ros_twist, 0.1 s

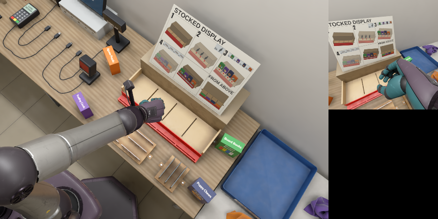R 522 9 408, 29 45 -85, 74 -67 -10, 13, tips 15 33 124, 21 61 125, 4 61 125, -12 62 122, -28 64 109. Base. Camera 229 -215 1322, 31 17 -94, 61 -79 7

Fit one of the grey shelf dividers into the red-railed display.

twist: {linear: {x: -0.012, y: -0.204, z: -0.125}, angular: {x: -0.20, y: 0.05, z: -0.45}}
gripper: {position: 0.014}
thumb: {thumb_x: 0.000, thumb_y: 0.000, thumb_z: 0.000}
index: {index_x: 0.000, index_y: 0.000, index_z: 0.000}
middle: {middle_x: 0.000, middle_y: 0.000, middle_z: 0.000}
ring: {ring_x: 0.000, ring_y: 0.000, ring_z: 0.000}
little: {little_x: 0.000, little_y: 0.000, little_z: 0.000}
cmd_vel: {linear: {x: 0.000, y: 0.000}, angular: {z: 0.00}}
